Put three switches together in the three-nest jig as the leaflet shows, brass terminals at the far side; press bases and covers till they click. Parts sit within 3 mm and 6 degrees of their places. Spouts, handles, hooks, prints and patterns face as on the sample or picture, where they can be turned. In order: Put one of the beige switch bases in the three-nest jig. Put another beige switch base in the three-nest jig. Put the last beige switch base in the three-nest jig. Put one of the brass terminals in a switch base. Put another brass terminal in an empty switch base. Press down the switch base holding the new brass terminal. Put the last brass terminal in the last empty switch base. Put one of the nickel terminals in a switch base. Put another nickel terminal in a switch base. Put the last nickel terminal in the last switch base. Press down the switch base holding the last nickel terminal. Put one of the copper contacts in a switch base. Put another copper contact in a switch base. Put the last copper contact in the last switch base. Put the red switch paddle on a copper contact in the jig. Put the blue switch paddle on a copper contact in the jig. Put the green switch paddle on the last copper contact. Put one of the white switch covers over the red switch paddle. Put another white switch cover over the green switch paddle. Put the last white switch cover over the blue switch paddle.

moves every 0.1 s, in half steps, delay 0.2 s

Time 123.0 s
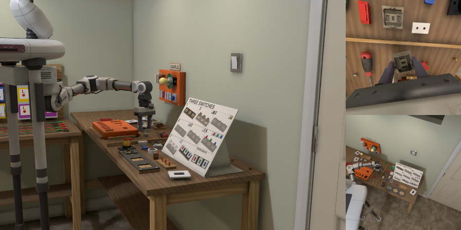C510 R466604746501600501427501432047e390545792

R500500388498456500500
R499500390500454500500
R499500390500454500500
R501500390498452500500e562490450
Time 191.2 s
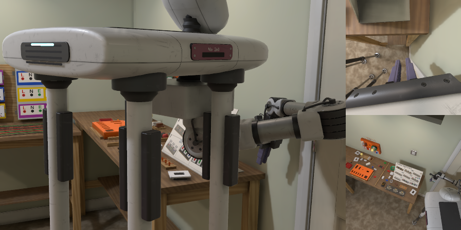C510 R587601589487595529582494557014e606540483

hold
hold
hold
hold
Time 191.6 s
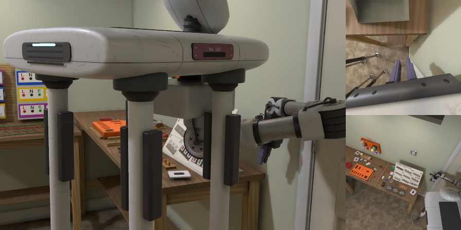C510 R586600589488595529582493557014e605540483

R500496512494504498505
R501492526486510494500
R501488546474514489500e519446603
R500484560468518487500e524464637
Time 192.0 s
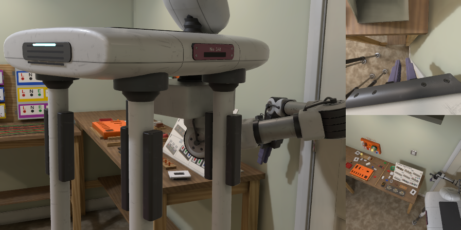C510 R586600590489596526583494556014e607536488

R498482570463520483500e525488657
R496484570463518481500e517506661
R492488562465514483500e503506648
R492490552468510485500e488494628
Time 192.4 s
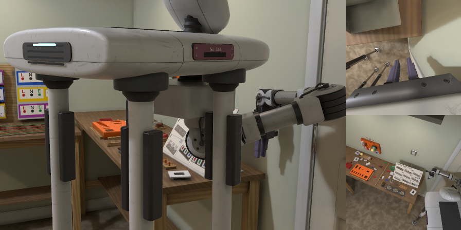C510 R586596605502600501589498545019e612533518

R491494544472508487500
R489496540476504487500
R487500538478502489500
R485502540478502491500
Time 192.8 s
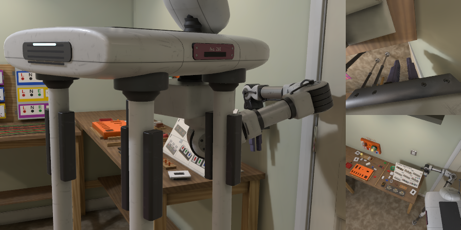C510 R585595613509598482592499539019e609531541

R481504541478502491500
R477504541478502493500e457496585
R475504543480502493500e455498581
R475502547482502495500
